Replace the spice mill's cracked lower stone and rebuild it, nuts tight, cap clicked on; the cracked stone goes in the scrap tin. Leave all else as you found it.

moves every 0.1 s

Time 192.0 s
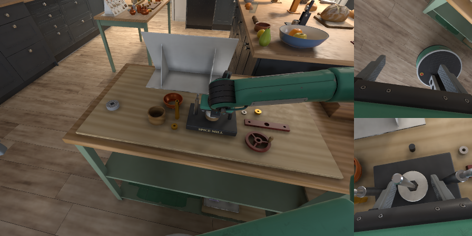C546 R537618376510582556598500482073e621555332 L377590305500600499598500521110e338556224

R500499499500500500460
R500499499500500500460
R501499500500500500460
R501499500500500500490
R501499499500500500490
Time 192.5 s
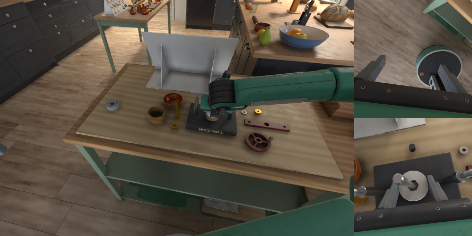C546 R537618376511582556598500482057e621555332 L377590306500600499598500521110e338556224

R501499499500500500490
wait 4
R500493499
R500485499
R500472499e502487498
R501461499e504481496
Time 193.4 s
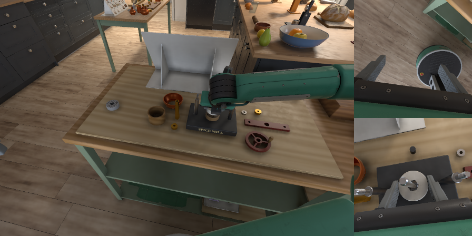C546 R536612376510582556598500482057e621552331 L377590305500600499598500521110e338556224

R501451498e504478495
R501447498e502478495
R500449499500500500500e500479496
R502456501e501483496
R511472506e506492493
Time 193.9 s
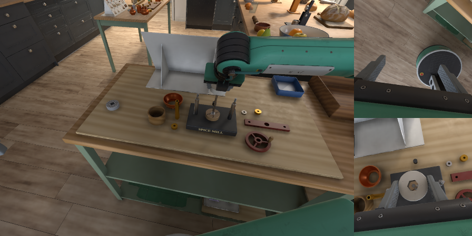C546 R537587376510582556598500482057e623541329 L377590306500600499598500521110e339556224

R521487513e515500488
R531506520e519510485
R537518525e522515483
R539528526e521518483
R538531525e519519484
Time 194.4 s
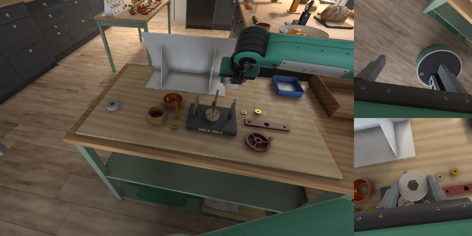C546 R552591387510582556598500482057e632546321 L377590306500600499598500521110e338556224

R537534524e515517486
R535535523
R533537522
R531539521
R529540519
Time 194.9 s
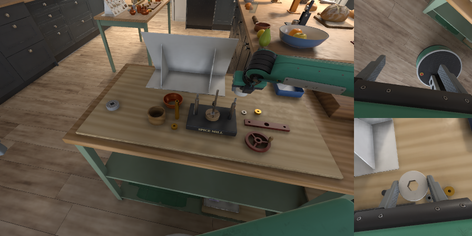C546 R568609399510582556598500482057e639554314 L377590306500600499598500521110e338556224

R525540516
R517536510e499507501
R510530505e498505503
R504519502
R501512500
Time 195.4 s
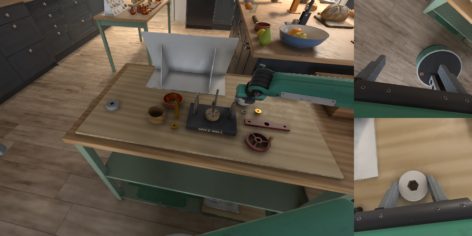C546 R578628405510582556598500482057e639559314 L377590305500600499598500521110e338556224

R500506499
hold
hold
R500499499
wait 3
R500499499500500500515
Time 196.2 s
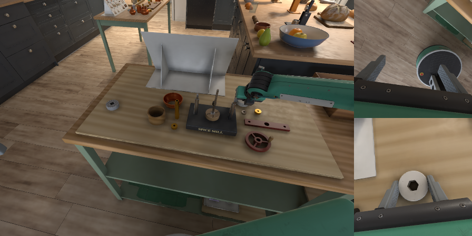C546 R578630405510582556598500482057e639559314 L377590306500600499598500521110e338556224

hold
hold
hold
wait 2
R500494499
R500488499
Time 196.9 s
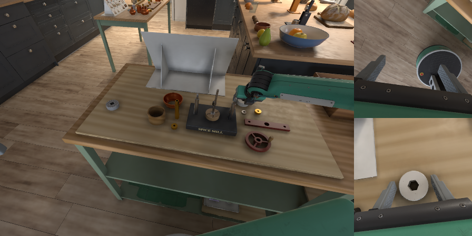C546 R578628405510582556598500482072e639559314 L377590306500600499598500521110e338556224

R498477498
R495467495
R488460490500499500500
R480458485
R473460481500499500500e494486506
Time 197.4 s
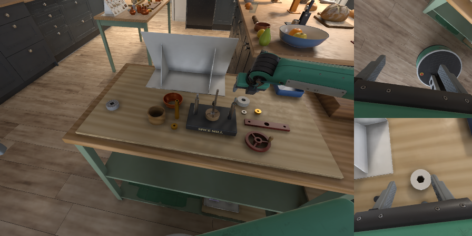C546 R571610401510582556599500483072e640555313 L377590306500600499598501521110e338556224

R469463478500498500500e492484508
R467467476
R465470474500499500500
R464473474500498500500
R463474474
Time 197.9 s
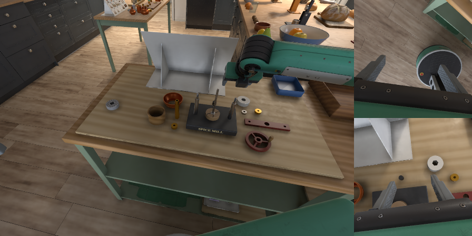C546 R553594388508582557599500487072e635548318 L377589306500600499598500521110e338556224

R464477474500499500500e482484517
R466480475500499500500
R471486478
R477490483
R485495489
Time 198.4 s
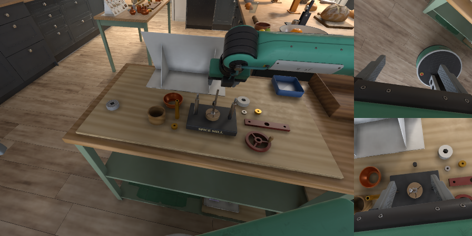C546 R538586377508582557599499487072e626541326 L377590306500600499598500521110e339556224

R491498493500499501500
R497500496
hold
hold
hold
R501504499
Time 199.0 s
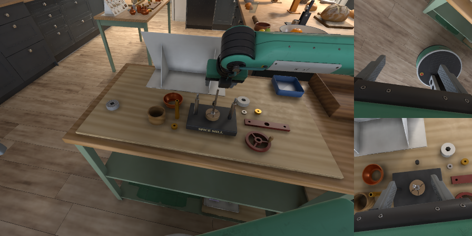C546 R536586376507582557599500488072e624541327 L377590306500600499598500521110e338556224

R501510499
R501520499
R500530500e497509504
R500539500
R501545499
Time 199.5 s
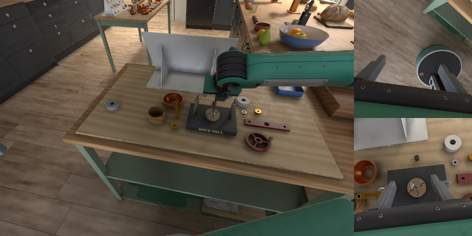C546 R536601376507582557599500488072e624546329 L377590306500600499598500521110e339556224

R501546498
R501542499500500500500
R501534499e494513505
R500526499
R500517499
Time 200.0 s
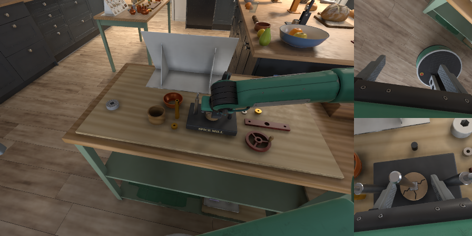C546 R536620376507582557599500488072e623554331 L377590305500600499598500521110e338556224

R501510499
R501504499
hold
R501499500
R501499500500500500460
R501499499500500500460
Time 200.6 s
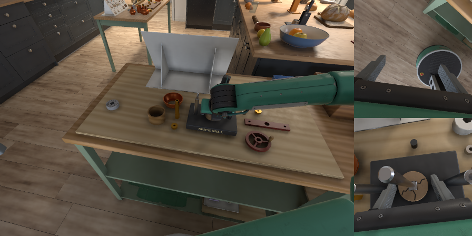C546 R536622376507582557599500488068e622556331 L377590306500600499598500521110e338556224

R501499499500500500460
R501499499500500500490
R501499499500500500490
R500499499500500500490
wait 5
R501493500
R501485499
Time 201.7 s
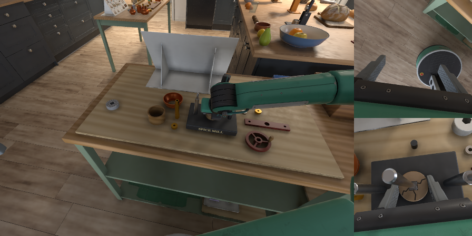C546 R536620376507582557599500488057e622555331 L377590305500600499598500521110e338556224

R501472499
R500461498e502482497
R500450499e502477496
R500445499e500476496
R501443499e500476495
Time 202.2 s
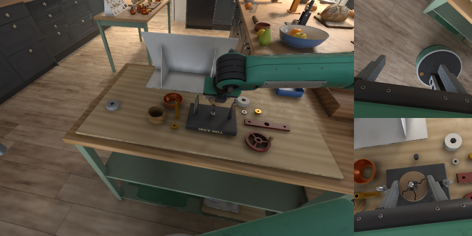C546 R536597376507582557599500488057e624546329 L377590305500600499598500521110e338556224

R502443500e500478495
R510447504500503500500e503481493
R521453510500507500500e507484490
R535467518500509500500e512494487
R545481524501510500500e517502484
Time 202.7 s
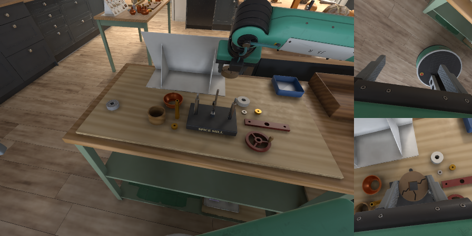C546 R547575382512582555598500479057e627538324 L377590306500600499598500521110e339556224

R550495526501511500500e518507484
R551502526501512500500e516509486
R550507526500513500500e513510489
R550510526500514500500e510508491
R549513526500514499500
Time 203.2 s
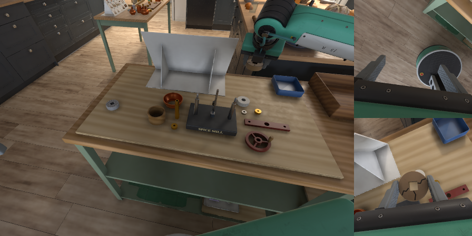C546 R570577395523582552591500459057e635542316 L377590306500600499598500521110e338556224

R549514525501514499500
R549516525501515500500
R548517524501515500500
R547519524500515500500
R546519524500515500500e496504506
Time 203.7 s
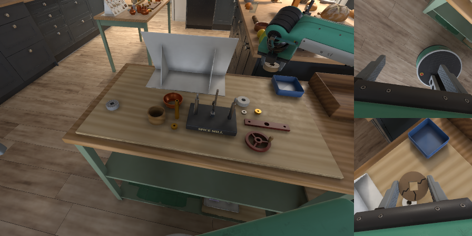C546 R596586409536582544577500436057e637547315 L377590305500600499598500521110e338556224

R545520524500515500500e494503508
R545521523501514499500e493504509
R545523523501514499500
R544523523501513500500
R543524523500512500500
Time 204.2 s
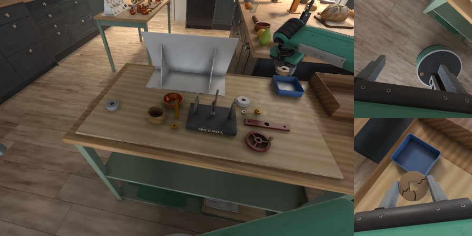C546 R622599423547582532556500417057e634550320 L377590305500600499598500521110e338556224

R542525523501511500500
R540525522501510499500
R537525520501509499500
R529523516500507500500
R522521512500505500500
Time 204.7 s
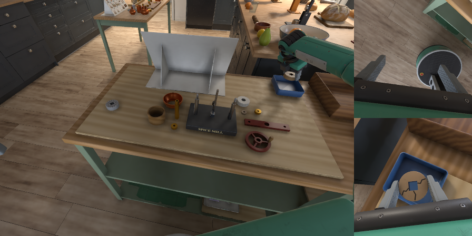C546 R641612433552582524542499409057e625556328 L377590305500600499598501521110e338556223

R512515507501503500500
R505509503
R501503501
hold
hold
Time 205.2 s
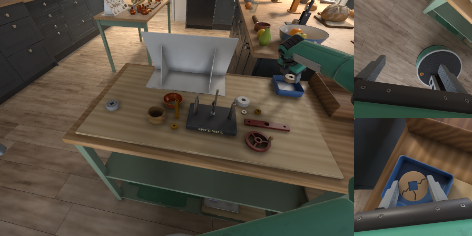C546 R644617436553582523540500408057e622559331 L377590305500600499598500521110e338556223

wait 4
R499498499
hold
hold
hold
R501502498
R502507498
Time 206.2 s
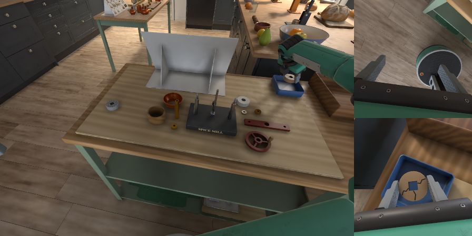C546 R644617436553582523540500408057e622559331 L377590305500600499598500521110e338556224

R503514498
R502519498
R501519498
R501516499
R500510499
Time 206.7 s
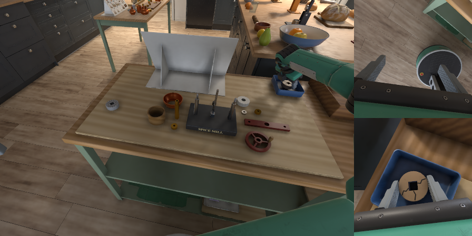C546 R645627436553582523539500408057e621563331 L377590305500600499598500521110e338556224

R499506499
hold
hold
hold
R500499499500501500515
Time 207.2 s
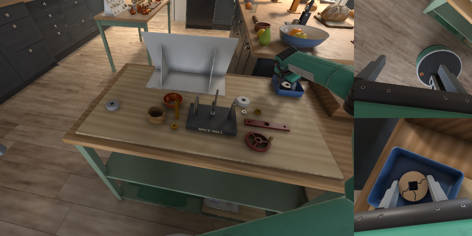C546 R645629436553582523540500408061e621564332 L377590305500600499598500521110e338556224

hold
R500499498500500500500
hold
hold
hold
R500493499
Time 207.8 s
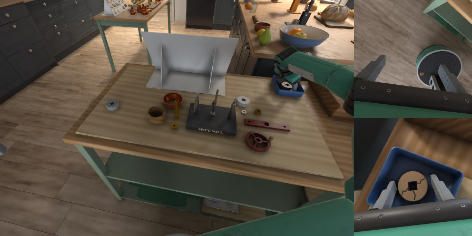C546 R645629435553582522539500408072e621564332 L377590305500600499598500521110e338556224

R500484499
R500470499
R500459499e500482499
R499449499500499500500e501477499
R496444498500497500500
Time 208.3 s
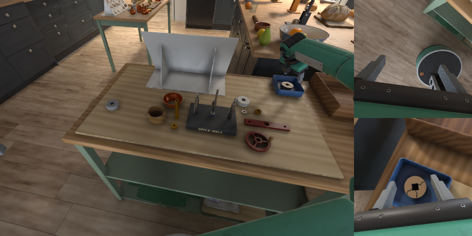C546 R645612436553582523540500408072e623556330 L377590305500600499598501521110e338556224

R489444497500495500500
R483446497500494500500
R474449496500492500500
R466453495500491500500
R460458493500491500500
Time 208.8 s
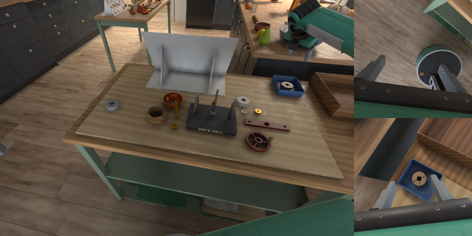C546 R634585434549582529551500414072e626546327 L377590305500600499598501521110e338556224

R456463493500491500500
R452469492500490500500e496485500
R449472492500489500500
R448476491500489500500
R446479491500488500500
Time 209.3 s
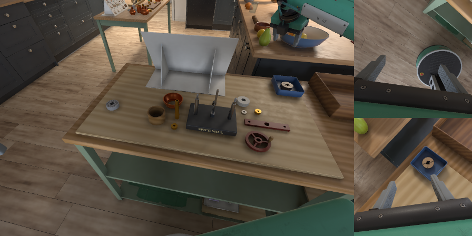C546 R609569430543582538566500425072e625539326 L377590305500600499598500521110e338556224

R445482491500488500500
R444484491499488501500
R443487491499487501500e486490508
R443489491500487500500
R444491491500486500500
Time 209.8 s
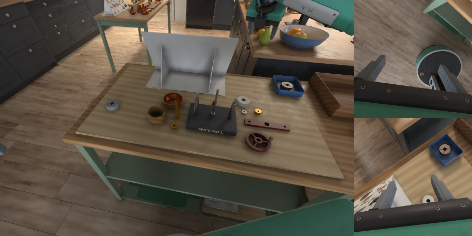C546 R582562426534582546580500440072e619534329 L377590305500600499598500521110e338556224

R443493490500486500500
R443495490500486500500
R442496490500486501500e479493512
R442497491500486501500
R442498490500486500500
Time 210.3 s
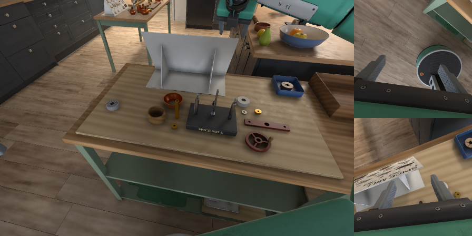C546 R548559420520582554594500465072e609531335 L377590305500600499598500521110e338556224

R442501490500485500500
R442502490500485501500
R443503489500485501500e473498512
R443505489500486500500e471496511
R443506489500486500500
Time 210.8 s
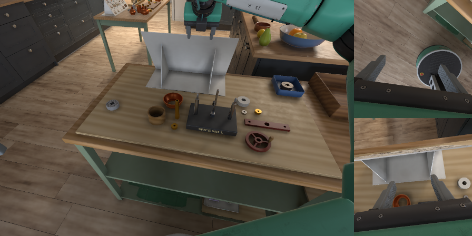C546 R520560416507582557599499489072e596529341 L377590305500600499598500521110e339556224

R443508490500486501500
R443509490500485501500
R444511490500486500500
R444512489500486500500
R445513489501486501500
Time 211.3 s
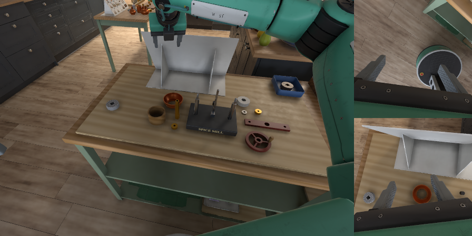C546 R490566410493582556599499514072e578531347 L378590305500600499598500521110e339556224

R446516489500487501500
R447518489500487500500e464509506
R447521489500487500500e462510505
R448522489501488501500
R450525490500489501500
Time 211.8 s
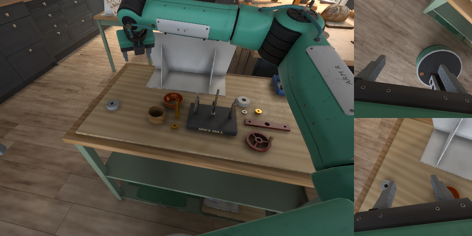C546 R458577404478582553592500539072e560536350 L378590305500600499598500521110e339556224

R452528490500489500500
R454531490500489500500
R456534490501489501500
R460538491501490501500
R464542492500491500500
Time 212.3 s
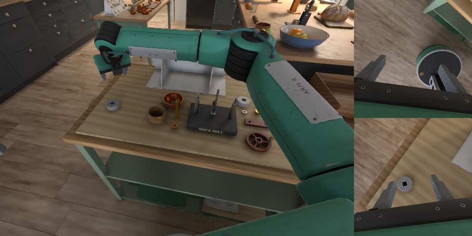C546 R433594399468582547582500557072e541548350 L378590305500600499598500521110e339556224

R471545494500492500500
R478546495500493501500
R487541496500494501500
R494533497500495501500
R499522499501497500500
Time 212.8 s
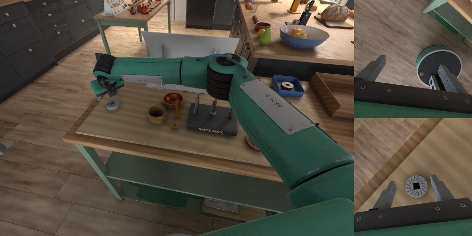C546 R422617397462582542575500566072e533561348 L378590305500600499598500521110e339556224

R500514499
R500505499
R501501498
hold
hold
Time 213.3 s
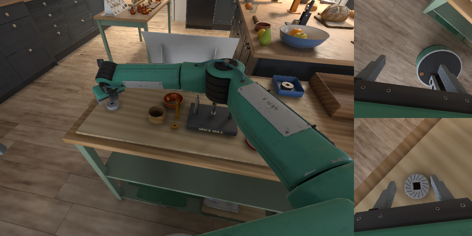C546 R422621397462582543574499567072e532563348 L378590305500600499598500521110e339556224

hold
hold
R502499500
R503499500
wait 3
R502503500
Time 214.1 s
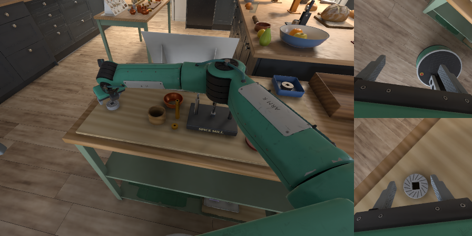C546 R422621397462582543574500567072e533563348 L378590305500600499598500521110e339556224

R502508501
R502514501
R502517501
R502515500
R502509499
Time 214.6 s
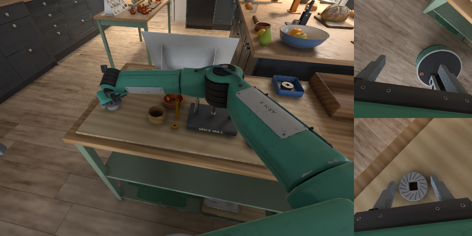C546 R423628398462582543574500567072e532568348 L378590305500600499598500521110e339556224

R501503499
hold
hold
R501498499500500500460
R501498499500500500460
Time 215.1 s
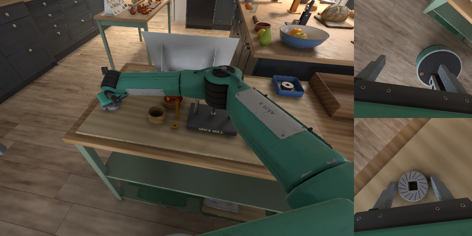C546 R423629398462582543574500567068e532568348 L378590305500600499598500521110e339556224

R501499499500500501460
R501499499500500501490
R501499499500500500490
R501499499500500500490
hold
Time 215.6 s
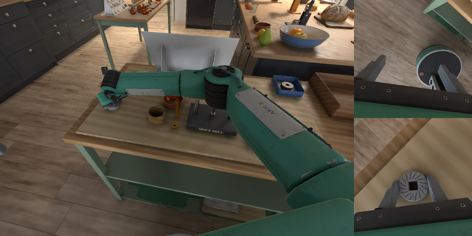C546 R423629398462582543574500567057e532568348 L378590305500600499598500521110e339556224

hold
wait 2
R503495499e500495500
R506489498500501500500
R517483496500502500500
R529481493500504500500
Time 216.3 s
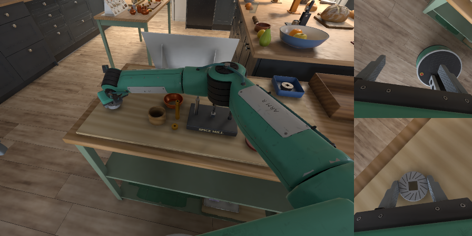C546 R426627397462582543575500566057e536565349 L378590305500600499598500521110e339556224

R540476493500506500500
R547474491500508500500
R551474490500510500500
R552474489500511500500
R552474490500512500500
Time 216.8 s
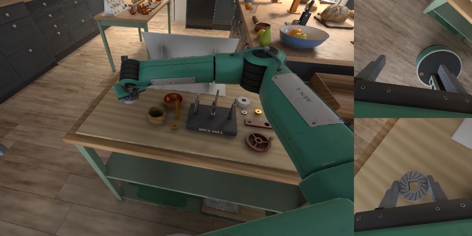C546 R447616393468582548583500556057e558556352 L378590305500600499598500521110e339556224

R552475490500513500500e538482498
R553475489499514500500e537482496
R553476489499514500500e538483494
R554476489500514500500e538484492
R554477489500514499500
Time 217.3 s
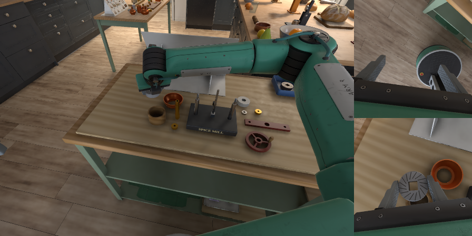C546 R476602388481582554595500532057e579547350 L378590305500600499598500521110e339556224

R554477489500514499500
R554478489500514500500
R555479489500514500500e538489485
R555480489499513500500e537489483
R555480488499512500500e538491481
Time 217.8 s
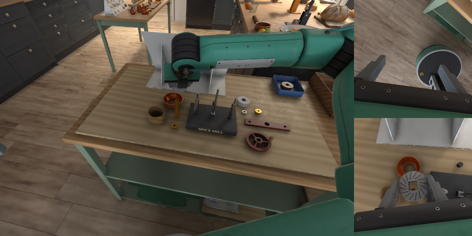C546 R504591382495582557600500508057e600541342 L378590305500600499598500521110e339556224

R555481488500511500500e538495479
R554484488500510499500e539496477
R552487489500509499500
R544493490500508500500
R535499492500506500500
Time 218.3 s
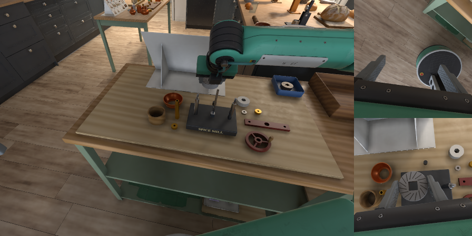C546 R530584377505582557600500491057e619540331 L377590305500600499598500521110e338556224

R522504495
R511507498
R503505499500501500500
hold
hold
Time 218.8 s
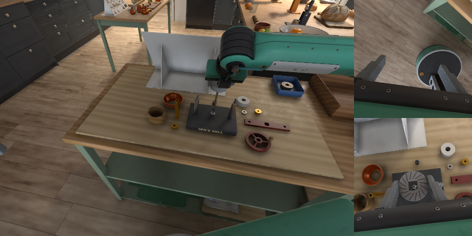C546 R536586376507582557599500488057e624542328 L377590306500600499598500521110e338556224

hold
hold
R501504499
R501512499
R501524499
R501534499e500512503
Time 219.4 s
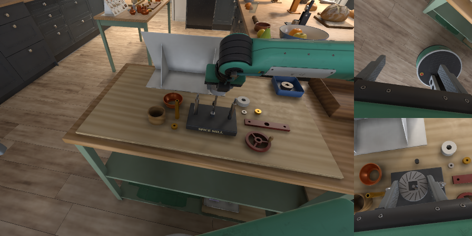C546 R536592376507582557599500488057e624544328 L377590306500600499598500521110e338556224

R501543499e498515504
R501545499
R501540499
R500531499
R500521499
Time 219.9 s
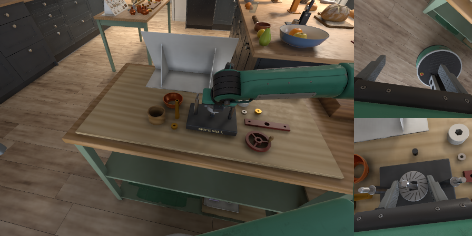C546 R536611376507582557599500488057e623553330 L377590305500600499598500521110e338556224

R500512499
R501504499
hold
hold
hold
R500500499
